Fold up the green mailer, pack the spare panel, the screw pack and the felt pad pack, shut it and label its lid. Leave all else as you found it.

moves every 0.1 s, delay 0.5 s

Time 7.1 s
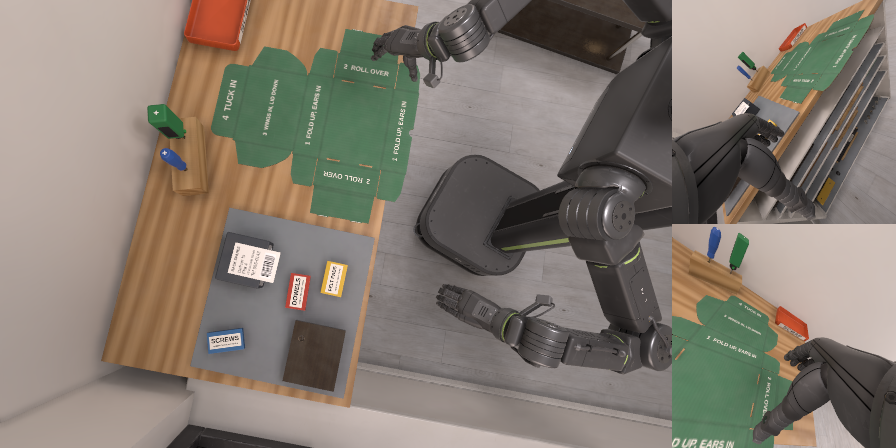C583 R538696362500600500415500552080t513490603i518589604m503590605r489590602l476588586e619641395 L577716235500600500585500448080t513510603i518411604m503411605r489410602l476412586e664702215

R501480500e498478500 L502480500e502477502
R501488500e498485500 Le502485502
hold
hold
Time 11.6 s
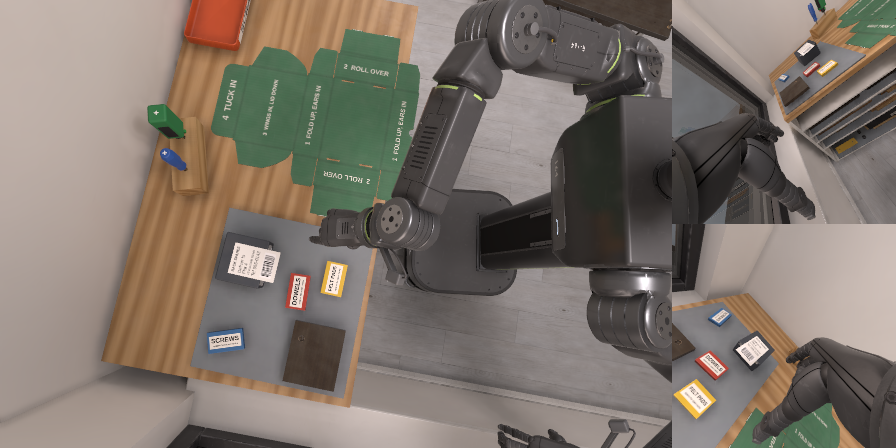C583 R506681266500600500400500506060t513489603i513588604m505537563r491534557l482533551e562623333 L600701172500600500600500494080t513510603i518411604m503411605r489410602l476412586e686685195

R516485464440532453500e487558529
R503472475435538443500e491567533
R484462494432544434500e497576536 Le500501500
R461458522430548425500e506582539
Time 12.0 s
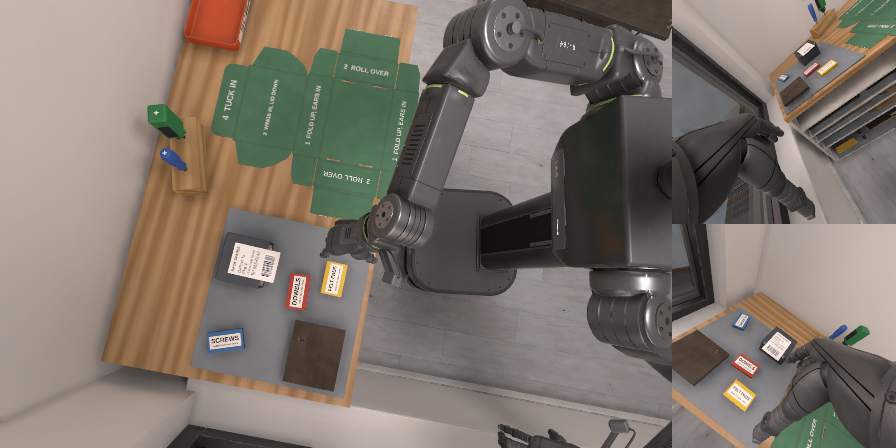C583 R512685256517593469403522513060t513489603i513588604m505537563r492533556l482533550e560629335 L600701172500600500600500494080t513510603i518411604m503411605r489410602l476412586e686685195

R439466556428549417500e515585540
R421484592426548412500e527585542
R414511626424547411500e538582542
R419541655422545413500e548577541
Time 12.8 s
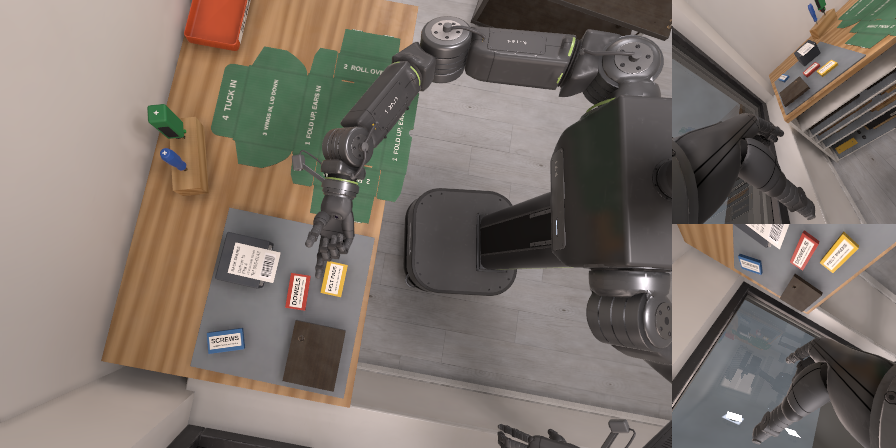C583 R492664262455452424520577439060t513489603i513587604m505537563r492533556l482533550e559675358 L600701172500600500600500494080t513510603i518411604m503411605r489410602l476412586e686685195

R535598663432542458500
R549586645439541468500e560520523
R555571624448539476500
R555555602457535483500
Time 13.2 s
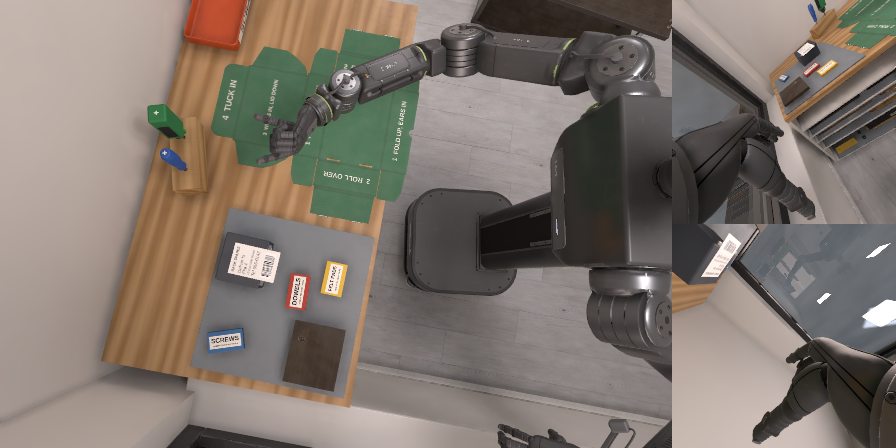C583 R468689325400497500501472404060t513489603i513587604m505537563r492533556l482533550e577699373 L600701172500600500600500494080t513510603i518411604m503411605r489410602l476412586e686685195

R550541579467529488500
R540528558476523492500
R528517537484516495500
R515508519
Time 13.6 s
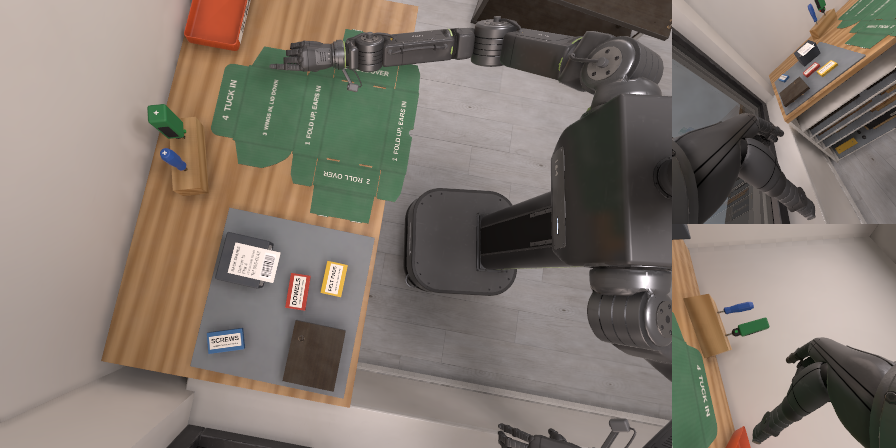C583 R480725382422558522438430465060t513489603i513587604m505537563r492533556l482533550e600710385 L600701172500600500600500494080t513510603i518411604m503411605r489410602l476412586e686685195

R506503507
hold
hold
hold
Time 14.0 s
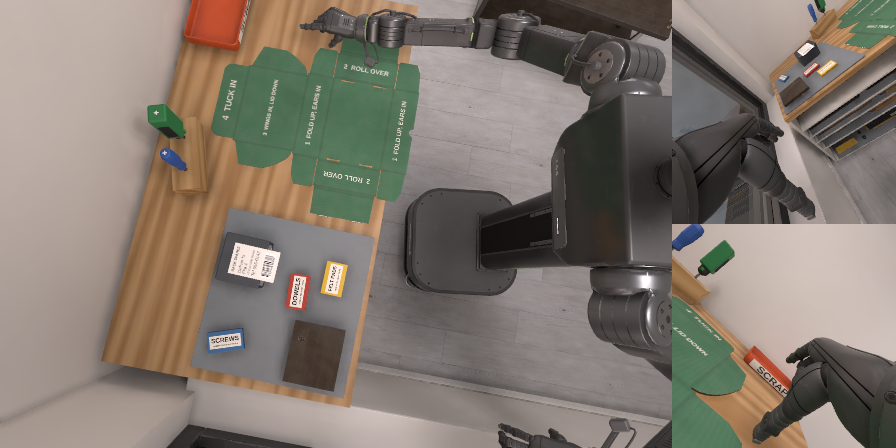C583 R496740409439577518425436516060t513489603i513587604m505537563r492533556l482533550e613712390 L600701173500600500600500494080t513510603i518411604m503411605r489410602l476412586e686685195

hold
hold
hold
R501499500
hold
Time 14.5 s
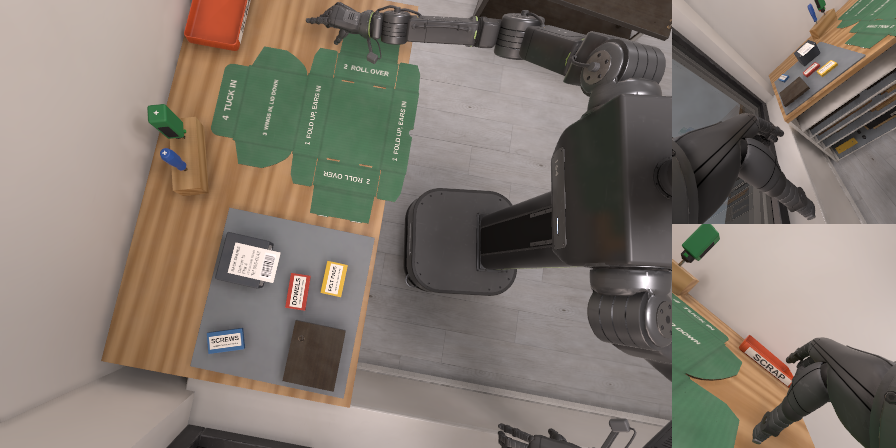C583 R499742412441579518425438523060t513489603i513587604m505537563r492533556l482533550e616712390 L600701172500600500600500494080t513510603i518411604m503411605r489410602l476412586e686685195

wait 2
Lm500502500
Li498500500m500517498r500511501l500503502
Li496500500m500540486r500539494l501520506
Li496500500m501548466r501552474l505547495
Li497500500m502535461r502542458l506552471
Lm502515471r502520460l504534461
Ll501510469
Lm500500496l500500486
hold
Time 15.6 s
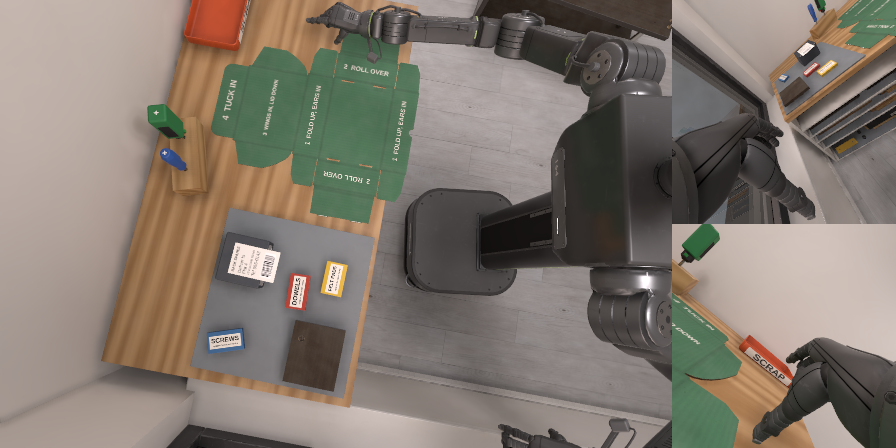C583 R499741412441579518425438523060t513489603i513587604m505537563r492533556l482533550e616712390 L600701172500600500600500494078t513510603i516411604m503429603r489424603l477417589e686685195

L500501499m500500499r500500499l501500498
L497503499502499502500r500500499
L492508497505496504500
L486514496508494506500e491520501
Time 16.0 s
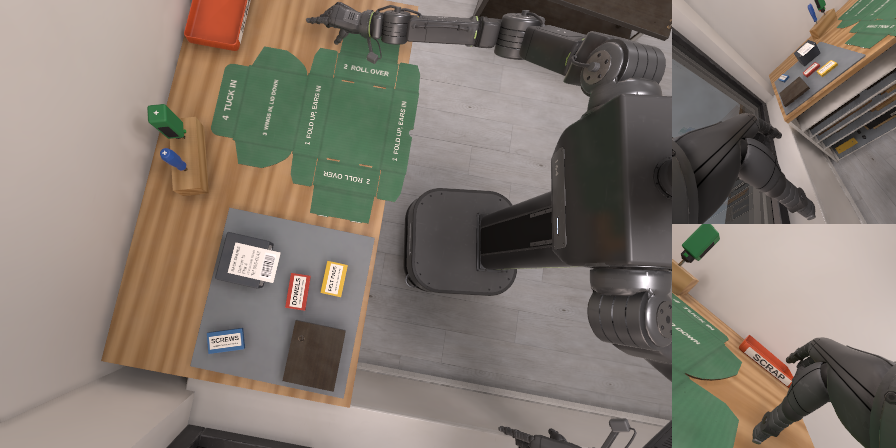C583 R499741412441579518425438523060t513489603i513587604m505537563r492533556l482533550e616712390 L600701172500600500600500494060t513511603i513411604m505463564r492466559l482468555e686685195

L479520496511492508500e486529502
L471527497514490510500e480537503
L463533499517489511500e474542505
R500499500 L453538503519489512500e466546506
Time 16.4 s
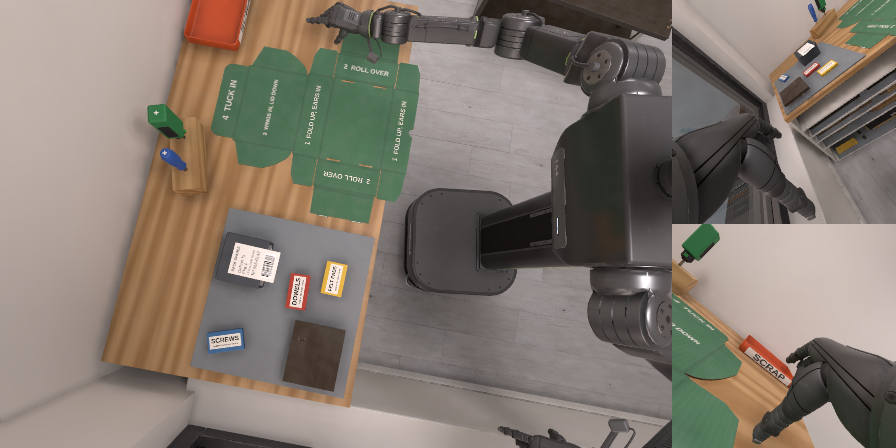C583 R499741412441579518425438523060t513489603i513587604m505537563r492533556l482533550e616712390 L600701172499600501600501494061t513511603i513411604m505463563r492466556l482468550e686685195

L441541510522489512500e458549507
L428543520524490512500e449551509
L416543531524492511500e440550511
L405539545524495510500e431547514
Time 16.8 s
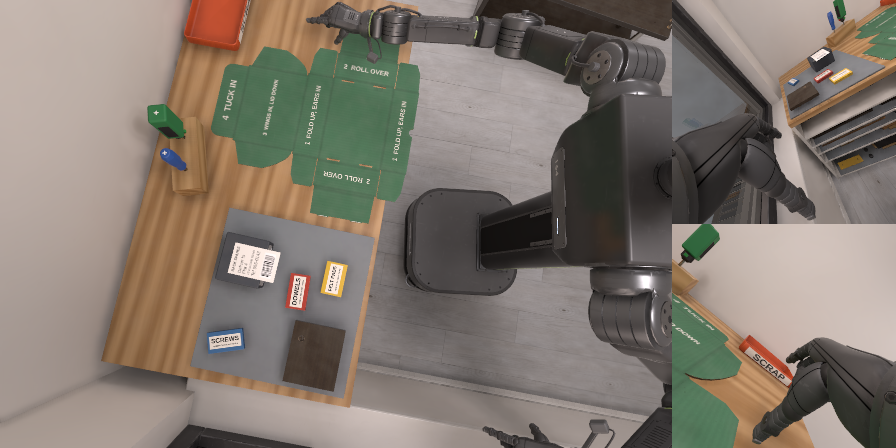C583 R499741412441579518425438523060t513489603i513587604m505537563r492533556l482533550e616712390 L593708171490599513599510504061t513511603i513411604m505463562r492466556l483468550e681694196

L397532562522499509500
L394522578519502508500
L395513594514506507500e418524519
L402504607509510507500e418515519
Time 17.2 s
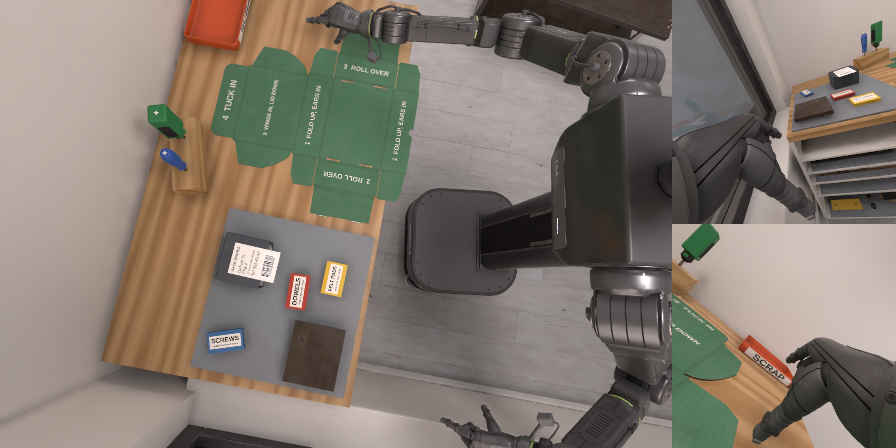C583 R499741412441579518425438523060t513489603i513587604m505537563r492533556l482533550e616712390 L572722175473589536596520521061t513511603i513411604m505463562r492466556l483468550e667711197

L412496617504513508500e420506520
L425489622499516509500e422498521
L439484624494517510500e425491521
L452481620489517512500e430484520
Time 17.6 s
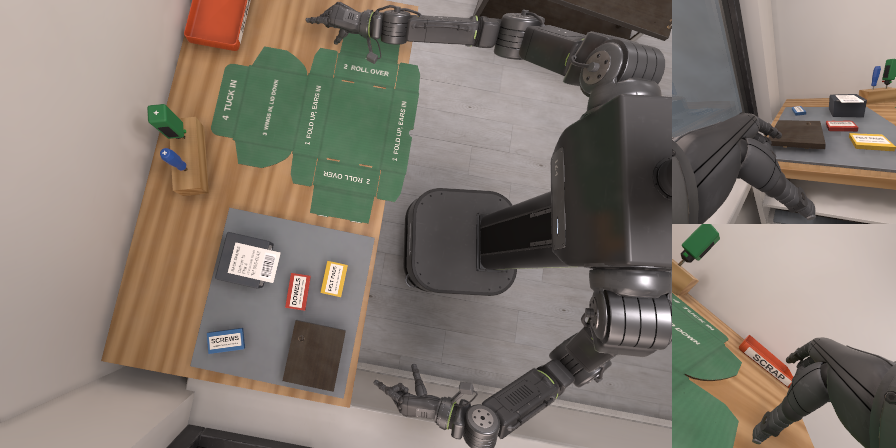C583 R499741412441579518425438523060t513489603i513587604m505537563r492533556l482533550e616712390 L536734195463573558593523530061t513511603i513411604m505463562r492466556l483468550e641726202

L464480613486517515500e434479519
L474480602483517517500e439474518
L483483590482516518500e445472516
L489485577482515518500e451470514
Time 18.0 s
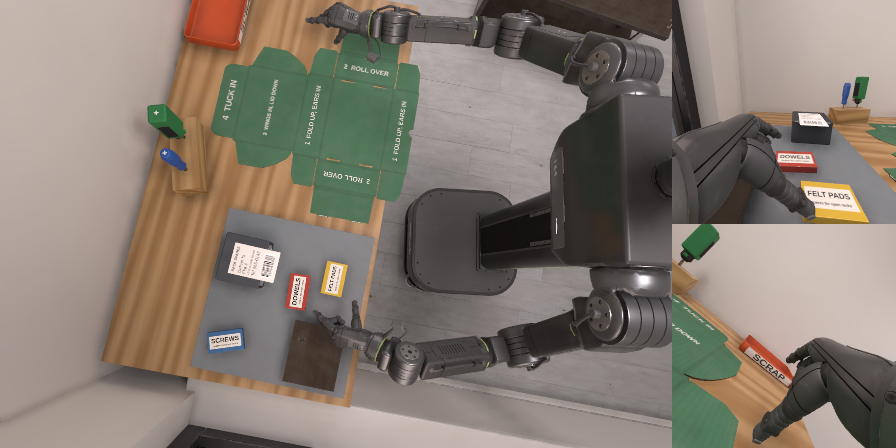C583 R499741412441579518425438523060t513489603i513587604m505537563r492533556l482533550e616712390 L503734235467565569594529518061t513511603i513411604m505463562r492466556l483468550e612730209

L492489563482513518500e457469512
L494491550482512517500e463469511
L495494538483510516500e469471509
L496495528485509515500e474474507
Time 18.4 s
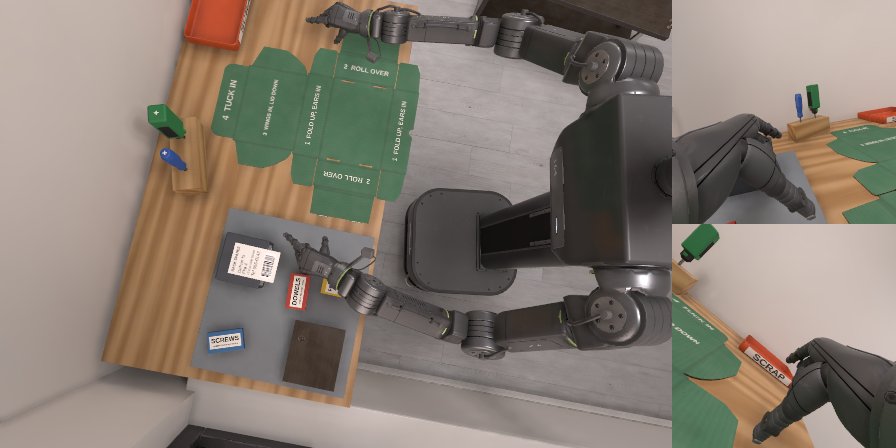C583 R499742412441579518425438523060t513489603i513587604m505537563r492533556l482533550e616712390 L488728276471571564589544492061t513511603i513411604m505463562r492466556l483468550e588723216

L497496520488508513500e479477506
L497497514491506510500e484481504
L498498508494504507500
L499499504496502504500
